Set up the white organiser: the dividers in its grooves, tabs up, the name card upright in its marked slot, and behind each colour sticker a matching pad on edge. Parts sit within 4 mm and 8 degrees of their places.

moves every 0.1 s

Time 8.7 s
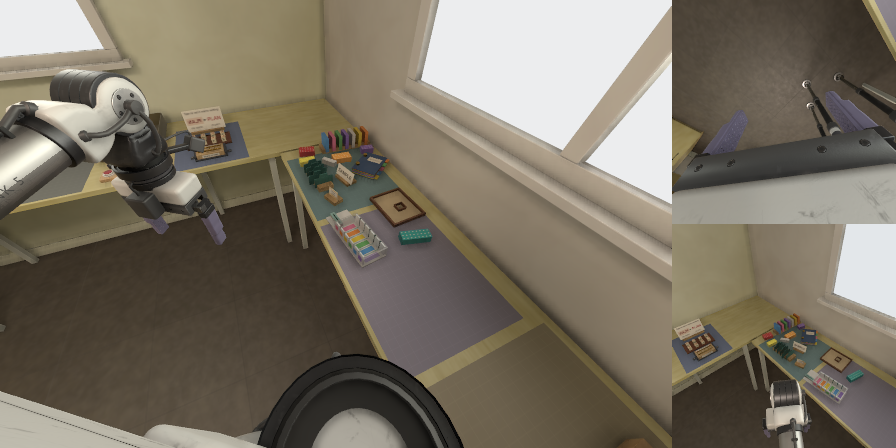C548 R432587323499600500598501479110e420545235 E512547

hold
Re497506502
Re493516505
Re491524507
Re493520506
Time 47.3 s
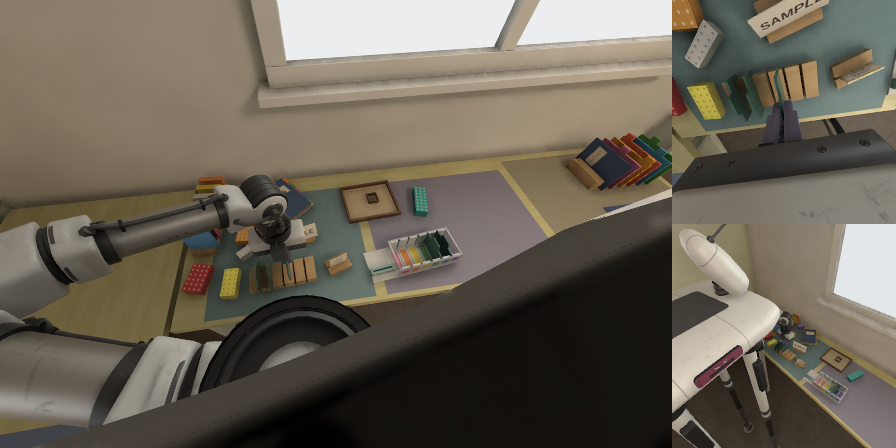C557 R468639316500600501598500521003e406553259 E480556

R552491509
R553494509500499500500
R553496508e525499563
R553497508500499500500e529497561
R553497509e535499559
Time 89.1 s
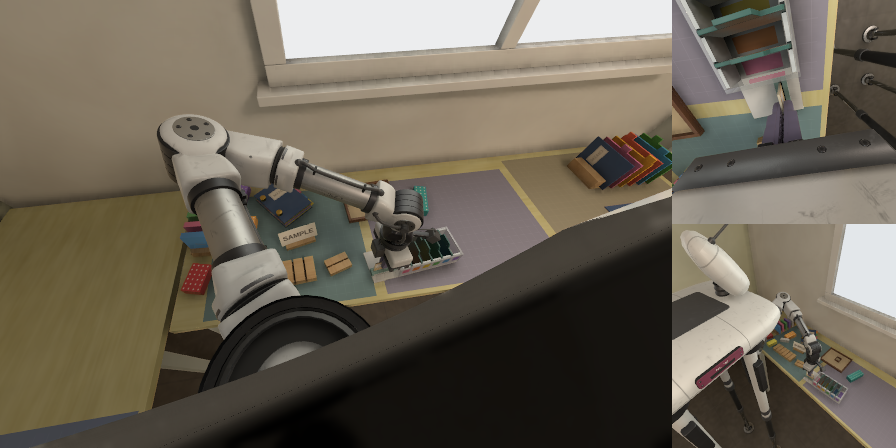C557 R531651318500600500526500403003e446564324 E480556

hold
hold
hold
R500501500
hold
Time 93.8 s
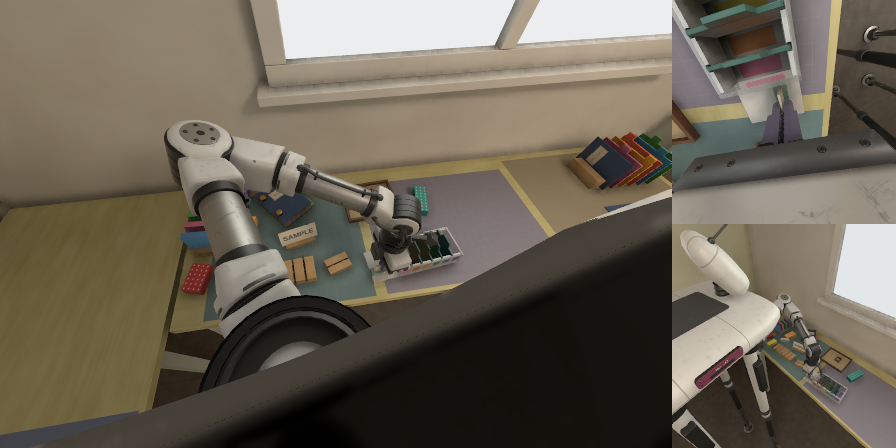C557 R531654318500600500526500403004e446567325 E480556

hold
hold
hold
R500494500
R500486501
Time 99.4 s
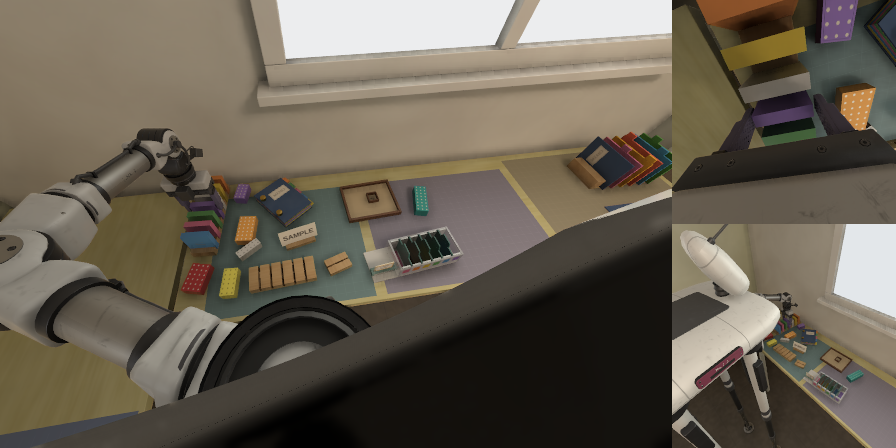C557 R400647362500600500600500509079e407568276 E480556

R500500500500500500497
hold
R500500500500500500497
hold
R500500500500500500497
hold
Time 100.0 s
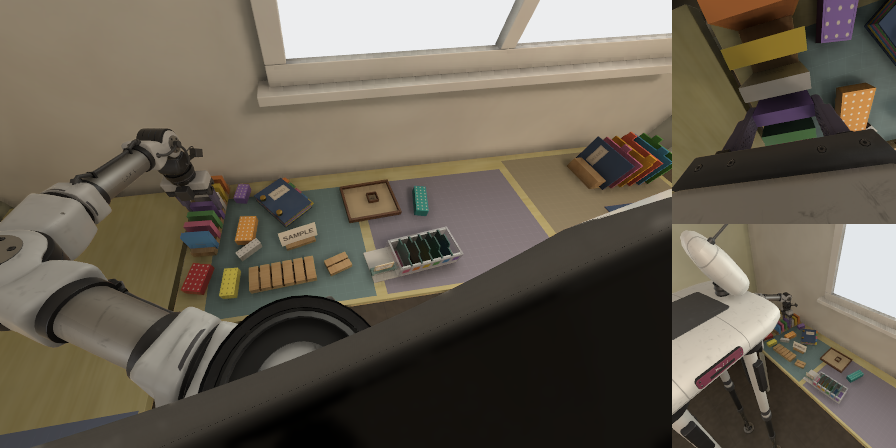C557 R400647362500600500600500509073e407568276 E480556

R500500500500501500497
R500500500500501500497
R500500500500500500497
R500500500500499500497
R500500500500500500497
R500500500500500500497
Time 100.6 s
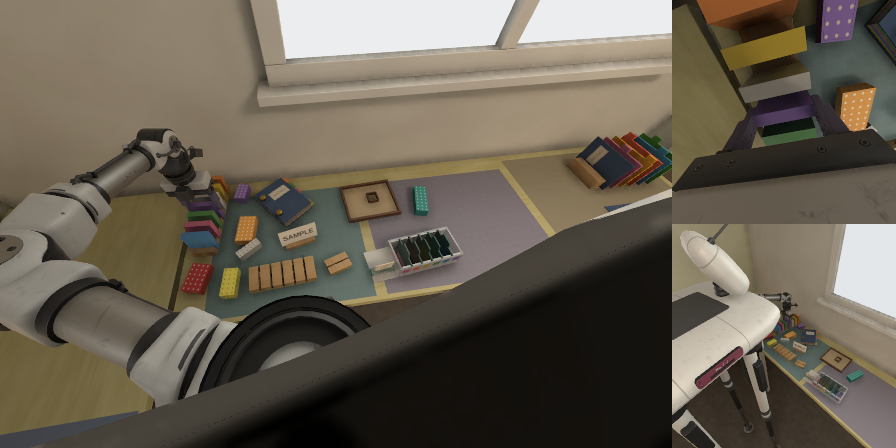C557 R400647362500600500600500508072e407568275 E480556

R500498500500500500497
R500492500500500500497
R500482500500500500497e501487498
R502468500500500500497e502479497
R506456499500501500497e502476495
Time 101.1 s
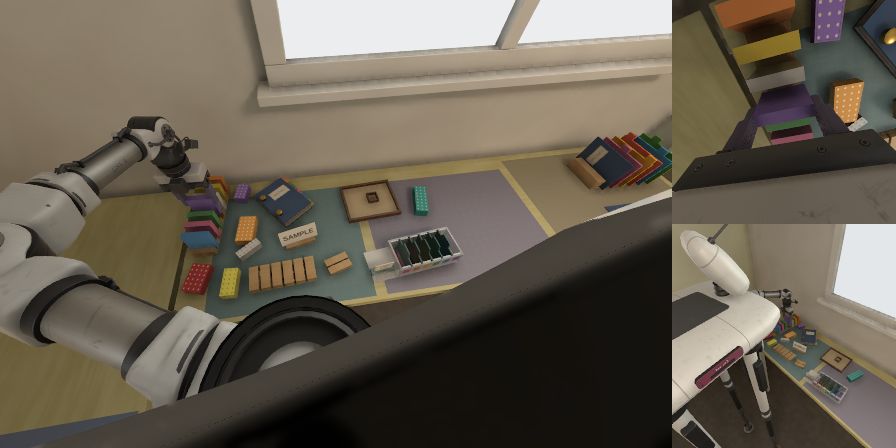C557 R400637362500600500600500509072e407563275 E480556

R518454497500503500497e503473493
R531459496500505500497
R542471494500507500497
R549481493500508500500
R553489492500509499500e503487498
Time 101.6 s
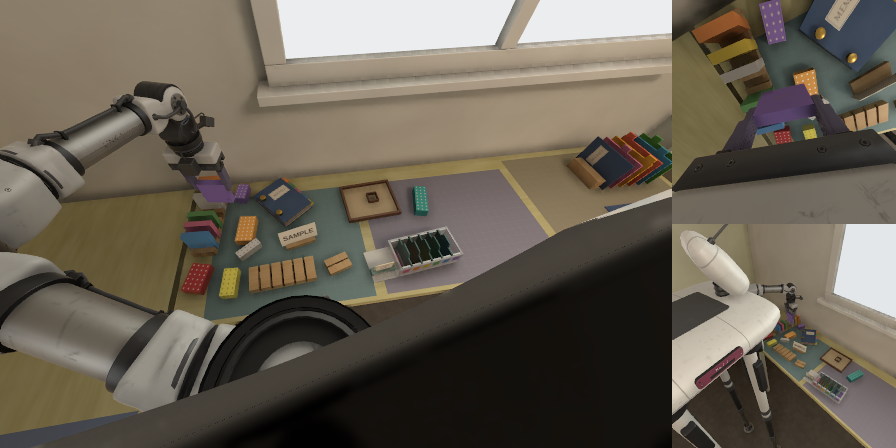C557 R420621360499600500600501497072e409552271 E480556

R554495492500511499500e504488502
R554498492500512500500e504492505
R555500492500512500500e504495509
R555500492500512499500e505496512
R554500492500513499500e506496514
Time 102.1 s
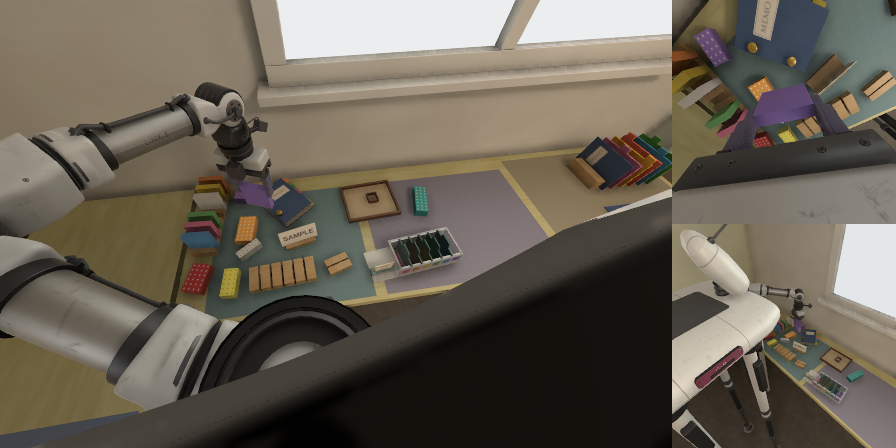C557 R449621355500600500597500476072e411547274 E480556

R554500492500513499500e504508518
R554499492500514500500e503514521
R554500492499514500500e506509524
R554500492500514500500e511502527
R554500492500514499500e514499528
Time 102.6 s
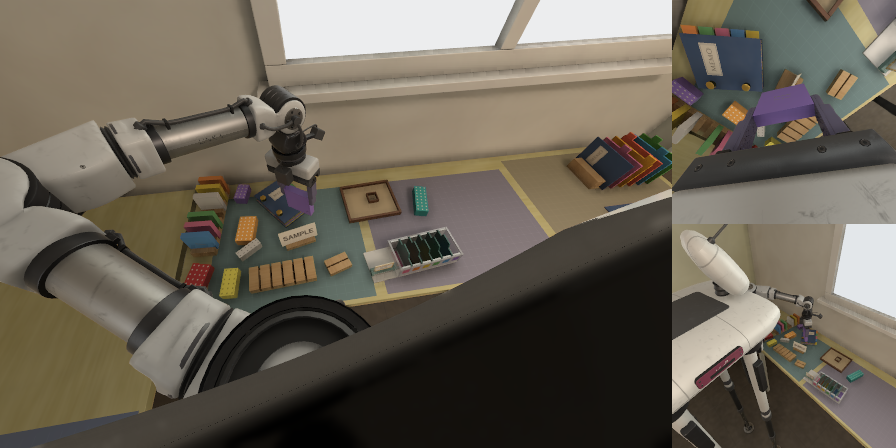C557 R475621351499600500589501454072e415550286 E480556

R554500492500515499500e518498531
R554500492500515500497
R554500492500514500497
R554500492500514500500
R554500492500514499500e530500535
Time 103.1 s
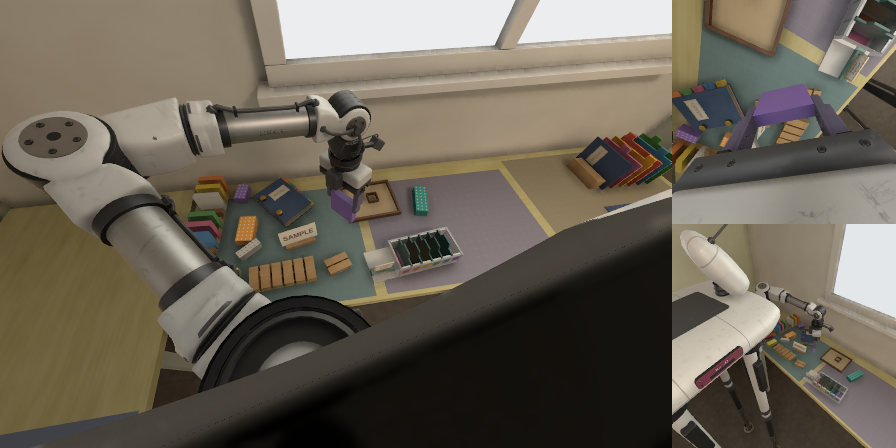C557 R503621347499600500574501433072e426550303 E480556

R554500492500514499500e533498534
R554500492500514500497e536500534
R554500492500514500497e539501533
R554501492500513500500e541502531
R553501492500513500497e544503529
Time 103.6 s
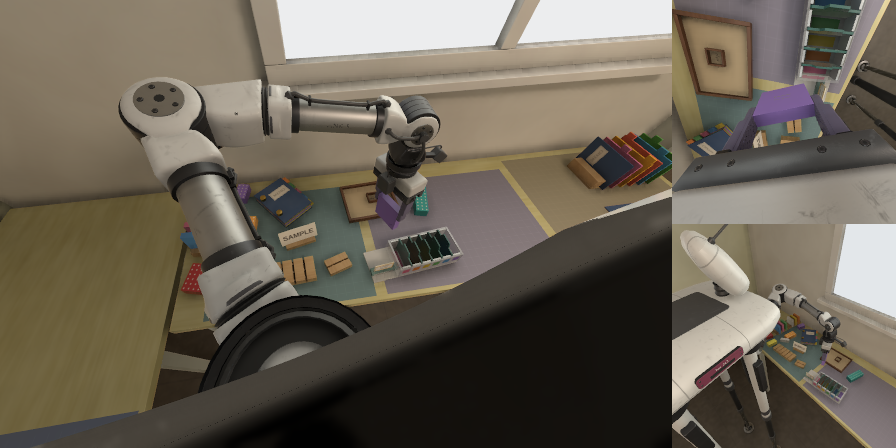C557 R535621343499600500553501415072e446550321 E480556

R554500492500513499497e546503526
R554500492500512499497e548503523
R554501492500511500497e550503520
R554504492500510500497e550505517
R553506492500509499497e550508514
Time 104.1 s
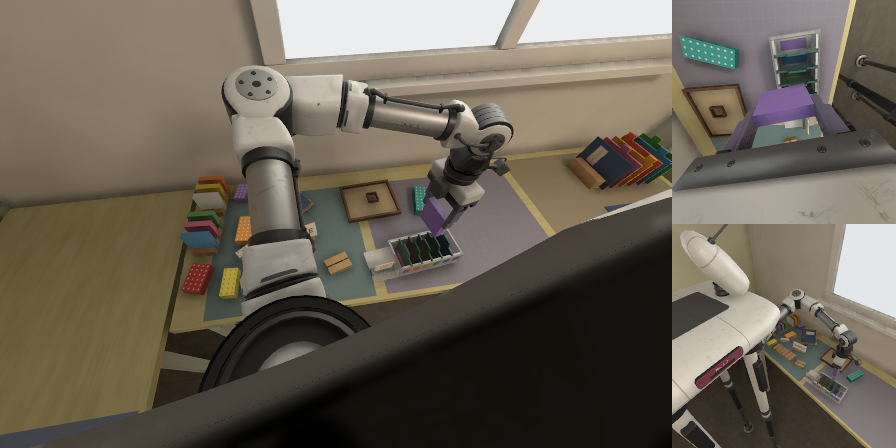C557 R564622338500600500534500406072e472552333 E480556

R548510492500508499497e546510511
R541514493500507500497e541511508
R527515496500504500497e527508504
R513513499500502500497e513507502
R503508500501501499497
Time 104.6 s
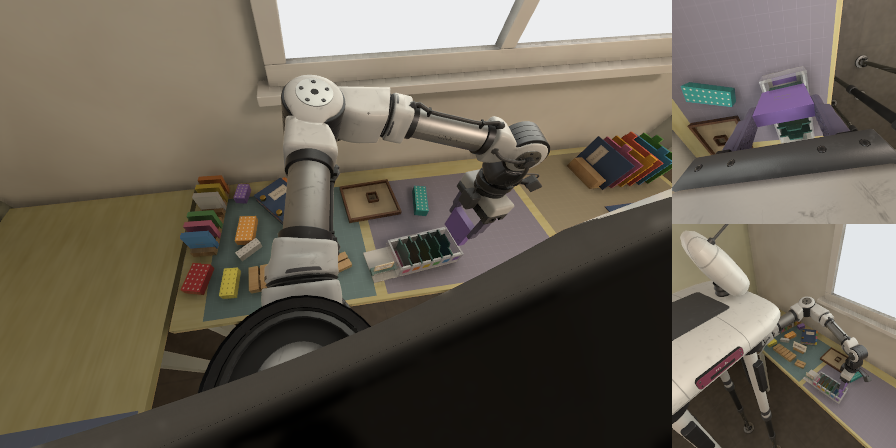C557 R579628336499600500525500403072e490556336 E480556

R500504500500500499497
hold
R500500500500500500497
R500499500500500500497
hold
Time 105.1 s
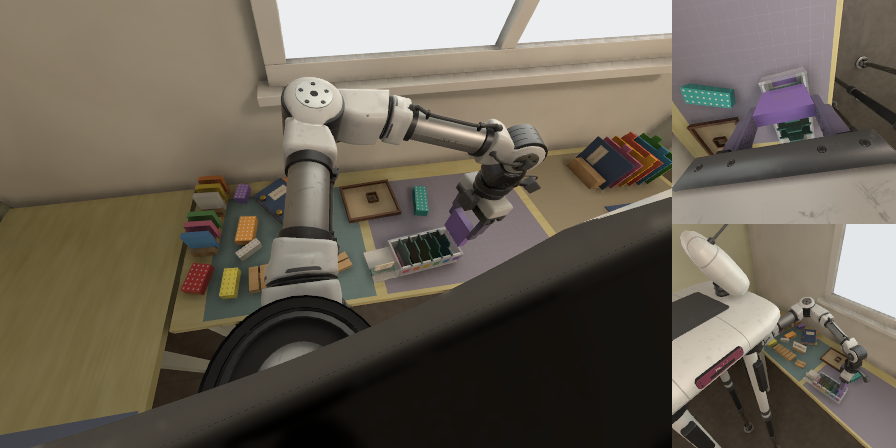C557 R579629336500600500526500403072e490557337 E480556

R500501500
R500507500500500500497
R500514499
R500522499
R500527499
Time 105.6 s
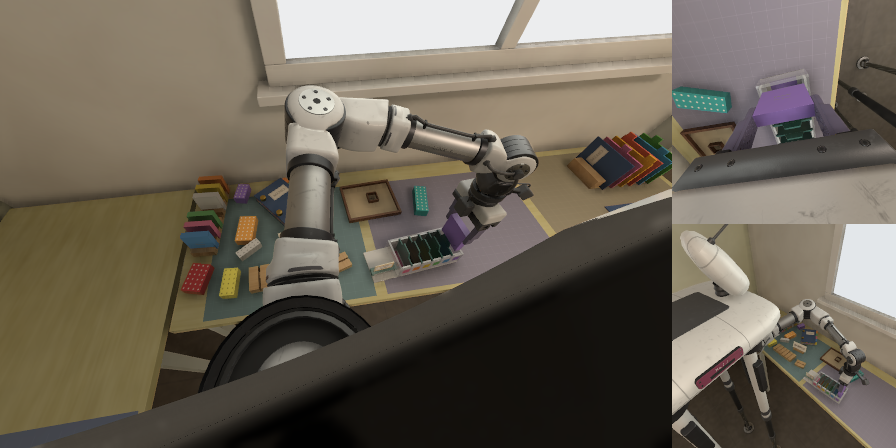C557 R579636336500600500526500403072e490560337 E480556

R500527500e504511502
R500524500
R500519500
R500516499
R500510500
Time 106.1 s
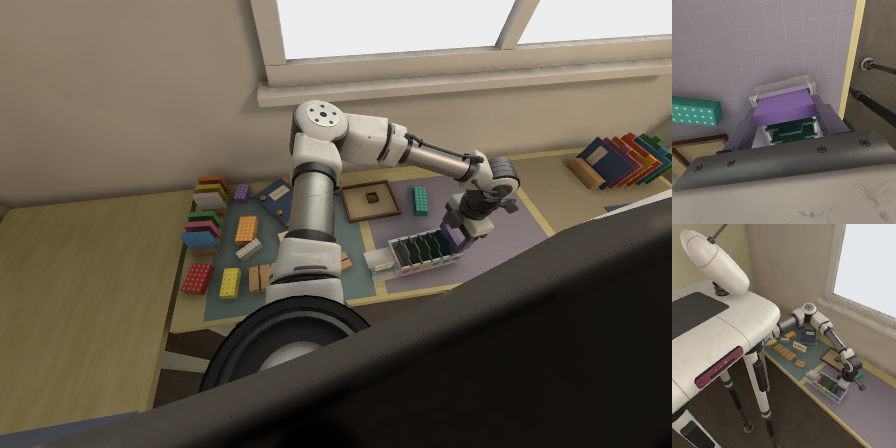C557 R579647336500600500526500403072e492567338 E480556

R500506500
R500502500501500500497
hold
hold
hold
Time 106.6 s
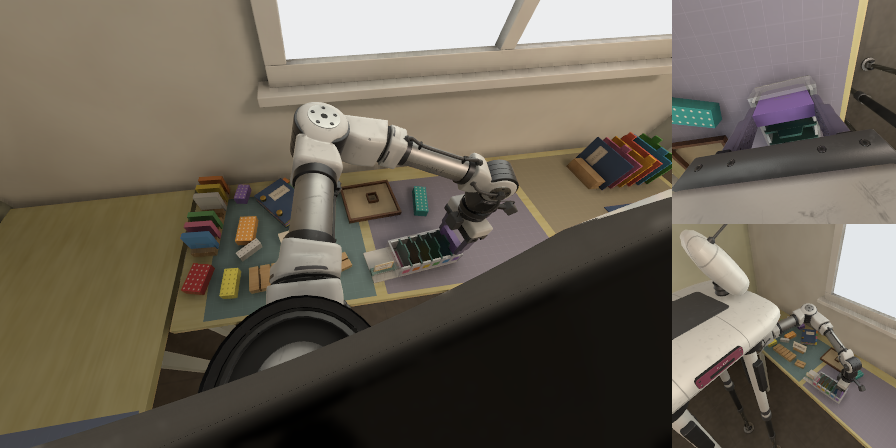C557 R579648336500600500526500403072e492567338 E480556

hold
hold
R500501500500500500516
hold
hold
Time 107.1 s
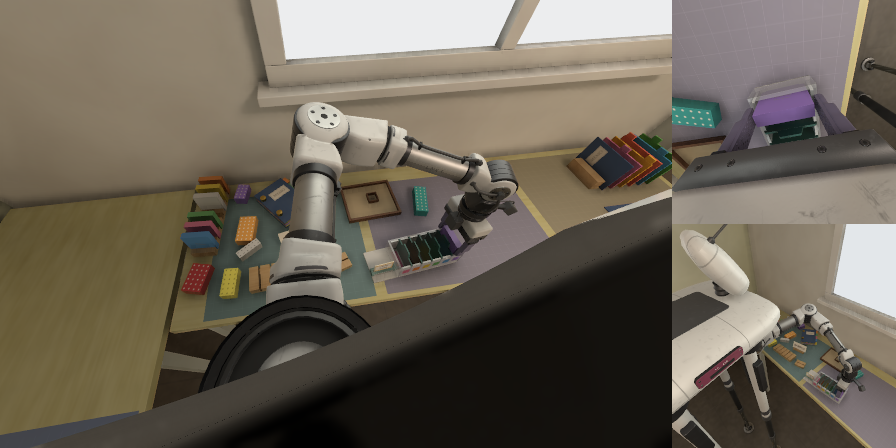C557 R579648336500600500526500403081e492568338 E480556

hold
R500498500
R500491500
R499483500
R495477500500499500500e493485498
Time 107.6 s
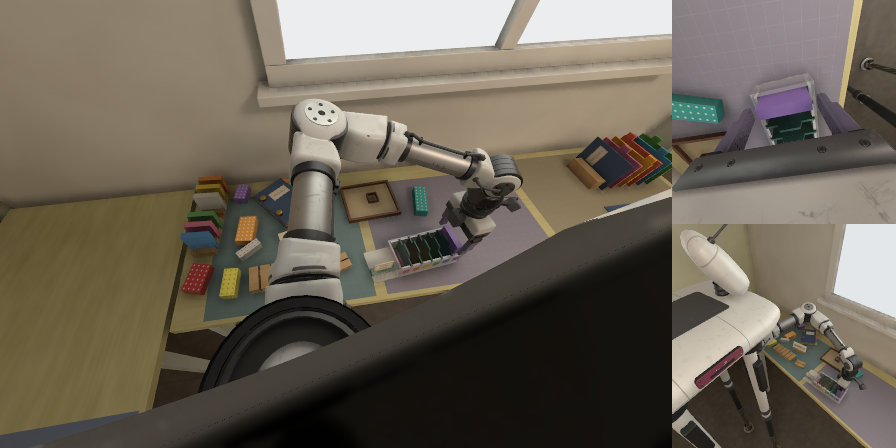C557 R579645336500600500526500403088e491566338 E480556

R487476500500498500500e486483497
R470480501500495500500e470484495
R455486501499492500500e454486492
R447491501499491500500
R445494500500490501500
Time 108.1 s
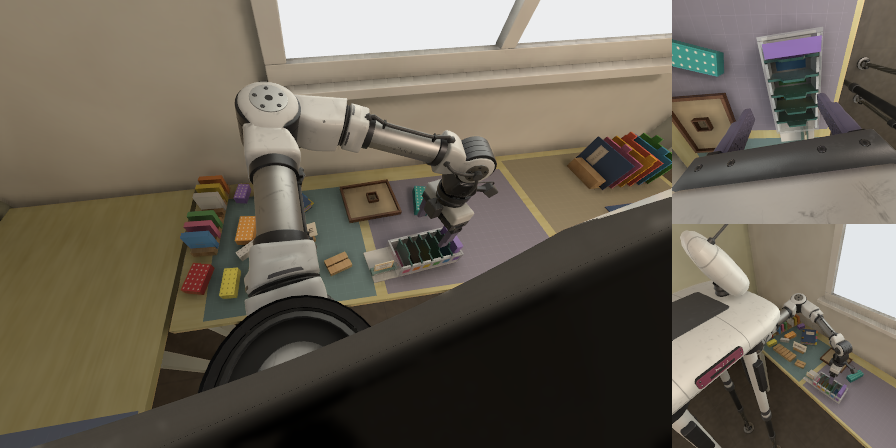C557 R562635336501600500535500406088e473558335 E480556

R445497499500489501500e447491482
R445498500500488500500e449491478
R444498500500488500500e449493474
R444498500500487500500e451493470
R445498500499486500500e452493466
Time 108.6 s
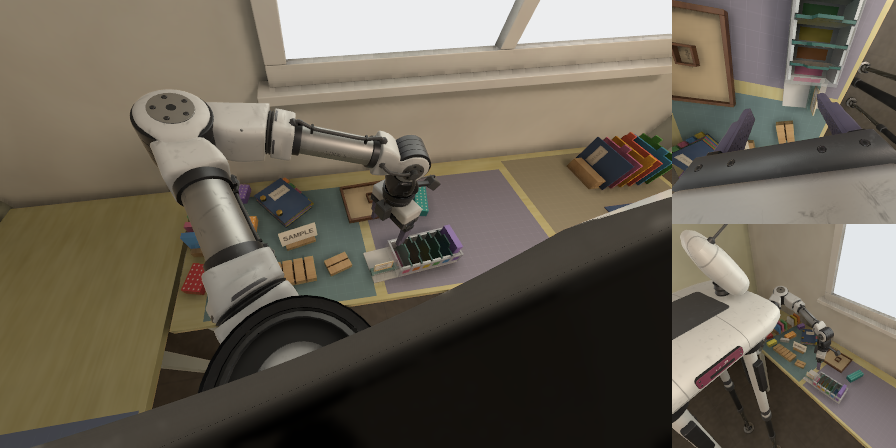C557 R529634336500600501557500418088e446554322 E480556

R445498500499486500500e455494463
R445498500500486501500e458495461
R445499500500486501500e461494458
R445499500500485500500e464495455
R444498501500485500500e467496453
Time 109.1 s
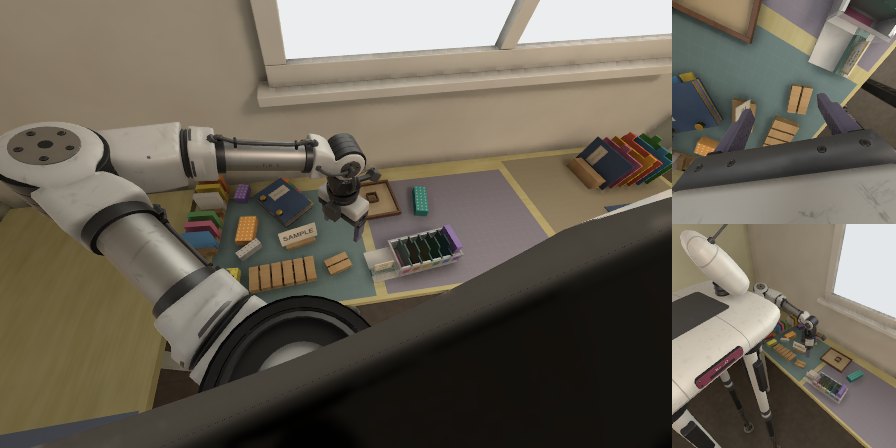C557 R500634336501600500577500436088e423551300 E480556

R444498501500485500500e473496453
R445499500499485501500
R445499500500485501500
R445498500500485500500e484498456
R444498501500485500500e487498458
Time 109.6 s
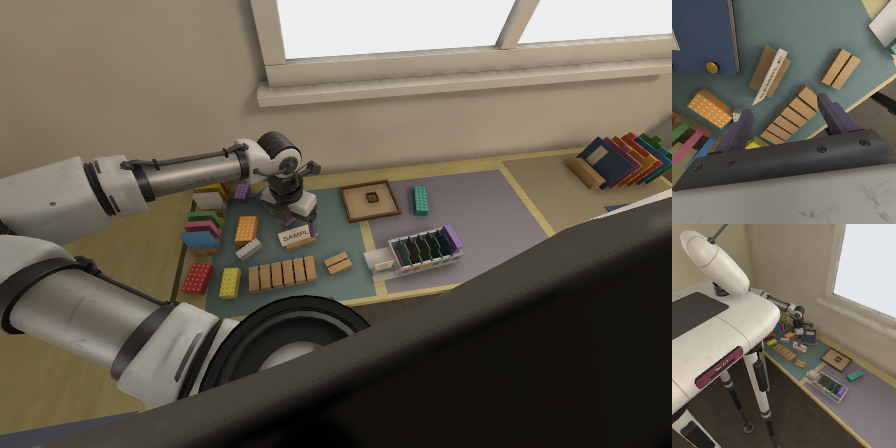C557 R470633336501600500591499459088e411550275 E480556

R444498501500486501500e490499462
R445499500500486501500e492500464
R445499500500486500500e495500468
R444499500500487500500e496501471
R444499500500487501500e497502476
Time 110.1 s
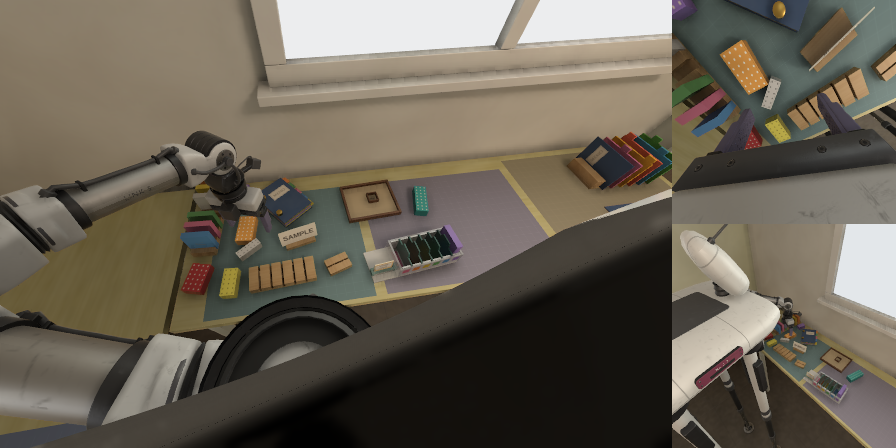C557 R441632336500600500599500483088e407550257 E480556

R445499500500488501500e498503481
R445500501500488500500e498504484
R445502501500489500500e498506488
R446505500500490500500e498507492
R451509500500492501500
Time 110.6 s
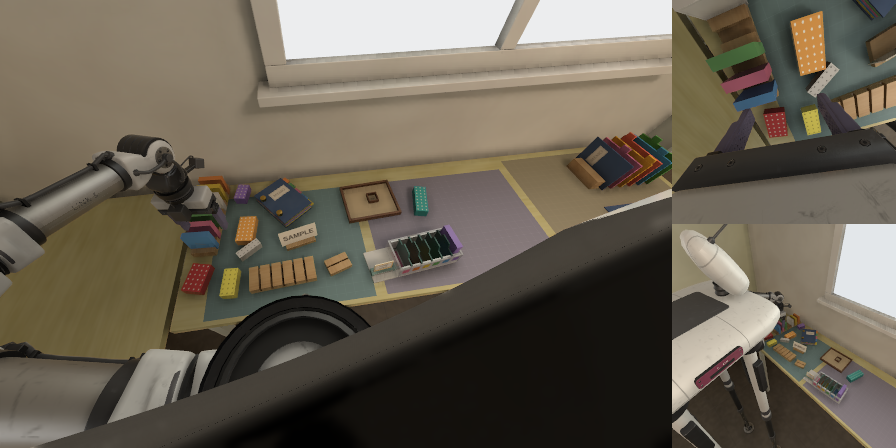C557 R414632336501600500600499502088e405553249 E480556

R458512500500493501500
R473514500
R487513500500498500500
R496508501
R499504500
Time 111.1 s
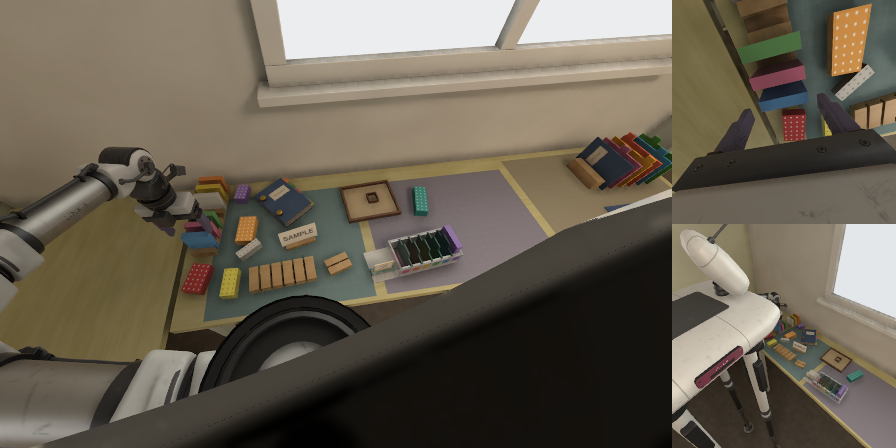C557 R402639336501600500600499509088e404559249 E480556

R500502500
R501501500
hold
hold
R500506500
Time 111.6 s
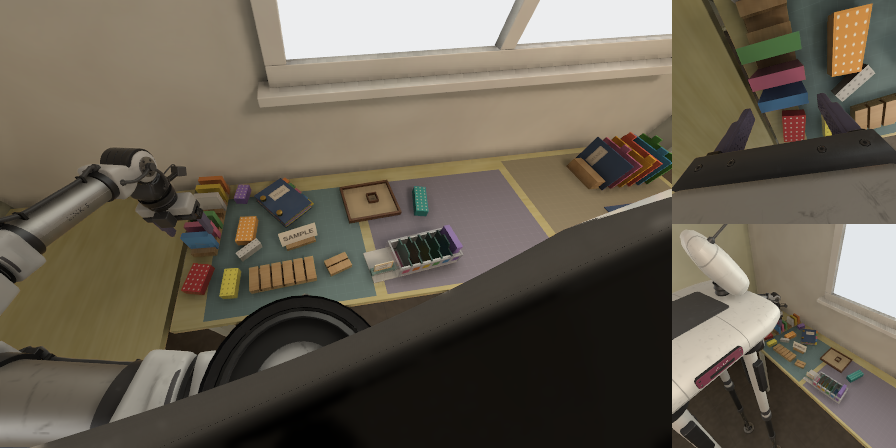C557 R402639336500600500600500509088e404559249 E480556

R500512499e500502502
R501517500
R501518500
R500515500
R500509500
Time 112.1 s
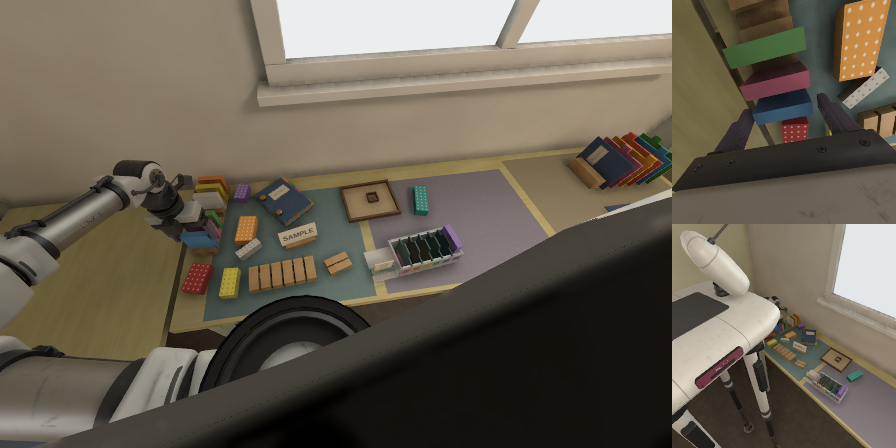C557 R402647336500600500600500509088e404562250 E480556

R500504500
hold
hold
R500500500500500500497
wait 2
R500500500500500500497
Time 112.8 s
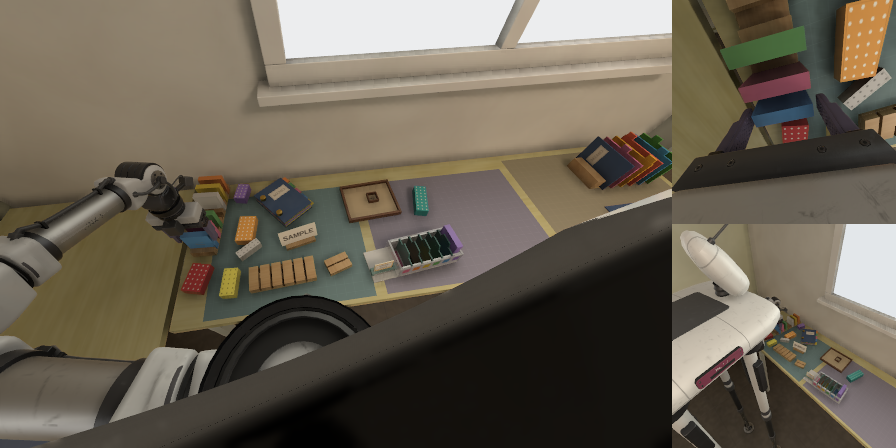C557 R402647336500600500600500509085e403563250 E480556

R500500500500500500497
hold
R500500500500500500497
hold
R500500500500500500497
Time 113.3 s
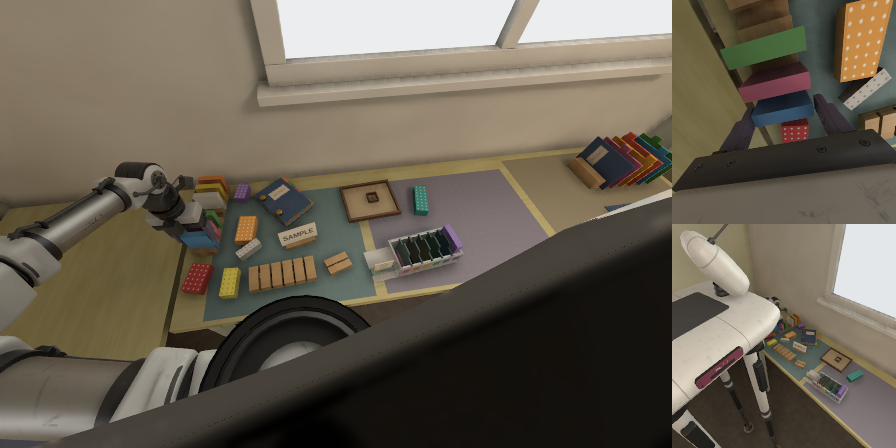C557 R402647336500600500600500509076e403563250 E480556

hold
R500500500500500500497
hold
R500500500500500500497
hold
R500500500500500500497
R500500500500500500497
R500500500500500500497
R500500500500500500497
R500500500500500500497
R500499500500500500497
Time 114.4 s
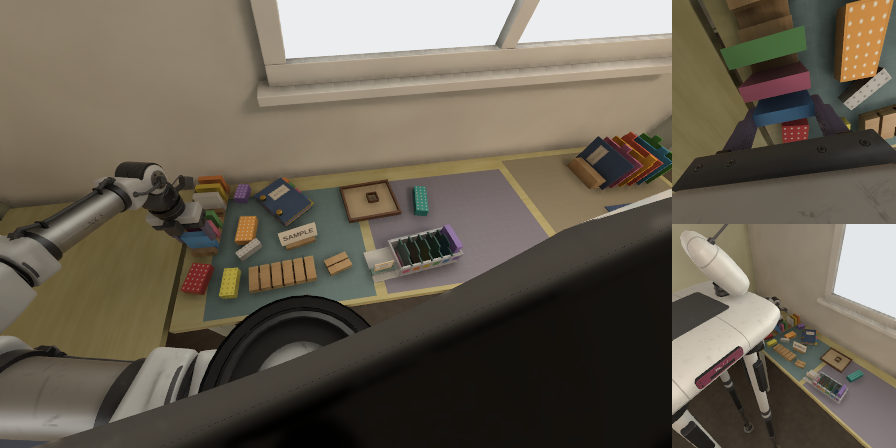C557 R402647336500600500600500509072e403562250 E480556

R500492500500500500497
R500483500500500500497
R501472500500500500497
R505465500500501500497e504479497
R519467500500503500497e505477498
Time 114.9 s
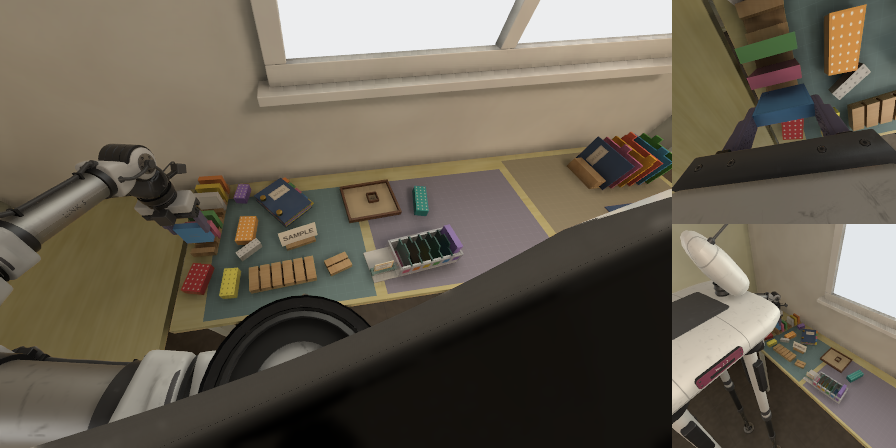C557 R403637336500600500600500508072e404557248 E480556

R535473500500506500497e504482498
R547482500500508500500e504485503
R551488499500509500500e503489505
R554493499500511499500e503491509
R554495499500512499500
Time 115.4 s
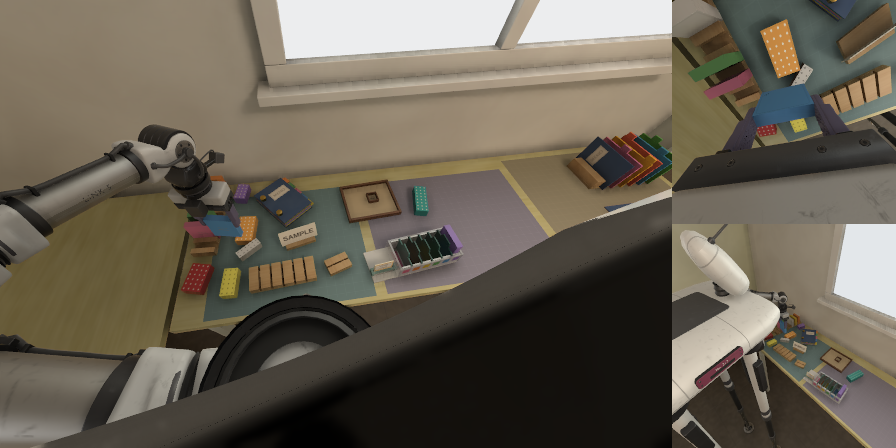C557 R429628336500600500600500491072e406549250 E480556

R555496499500512500500
R555497499500513500500e503495521
R555497500500514499500e501505524
R554497500500514499500e499515527
R554497499500514500500
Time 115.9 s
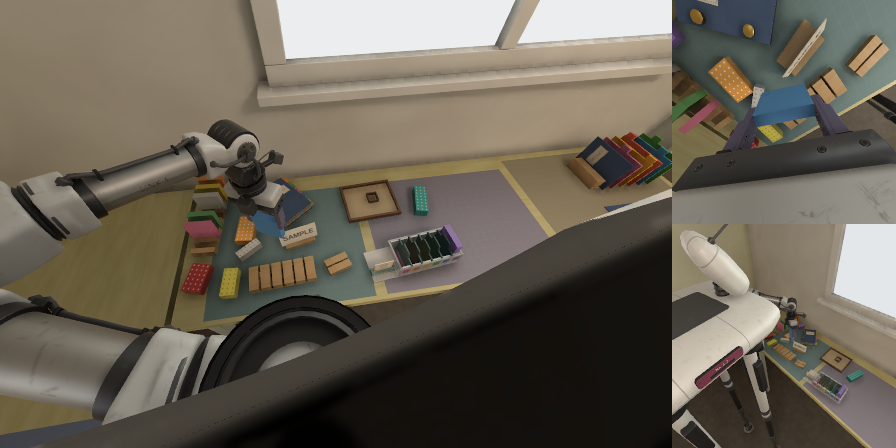C557 R455626335500600500595500470072e407550261 E480556

R554497499500515500500
R555497499500515499500e511498539
R555497500500515499500e514497542
R554497499500516500497e517497544
R554497499500516500497e521498545
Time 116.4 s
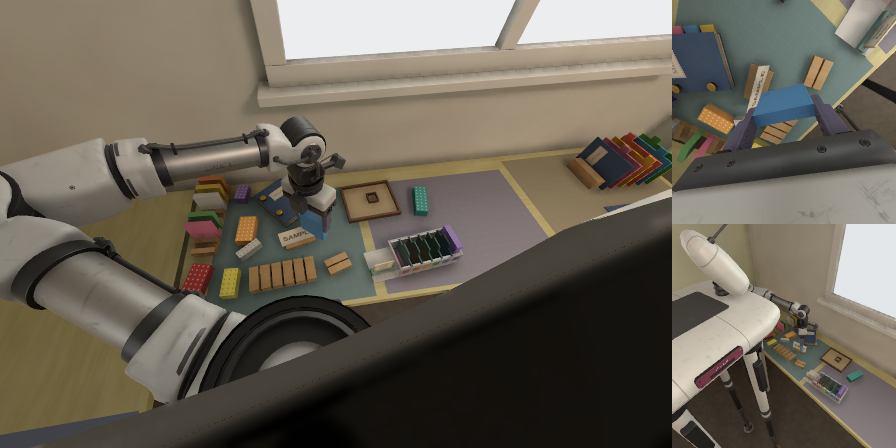C557 R487625335499600500582501442072e413550282 E480556

R554497499500515500500e525498546
R554497499500515499497e528498545
R554497500500515499497
R554498500500515500497
R555498499500515500497e539501543
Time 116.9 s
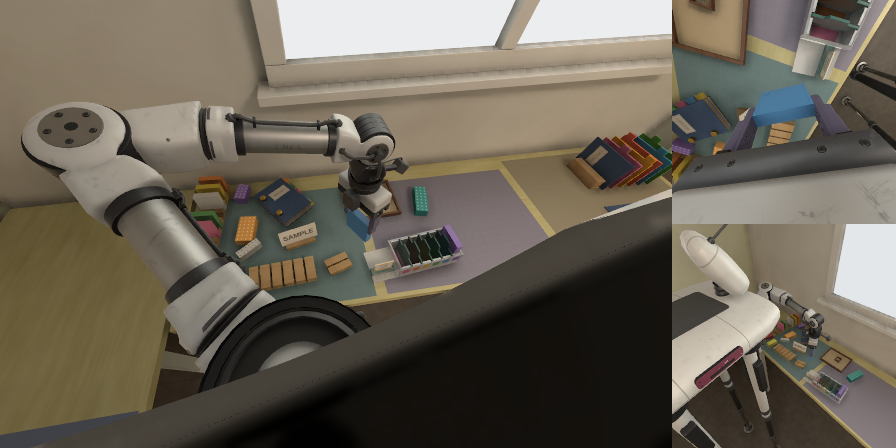C557 R513624335500600500565500424072e429550307 E480556

R554497499500514500500e542499539
R554497499500514500497e545500536
R554497500500513499497e547502533
R555498500500513499497e549503530
R555498499500512500497e551504527
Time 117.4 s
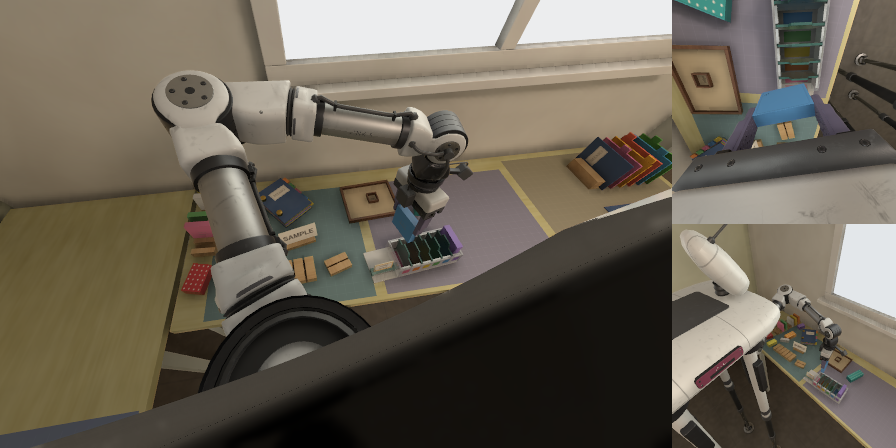C557 R545622334500600500541500409072e454550325 E480556

R554500499500511500497e552503522
R553503499500510500497e551504518
R549507500500509499497e547509515
R542511499500507499497e541510511
R527514500500505500500e527510507
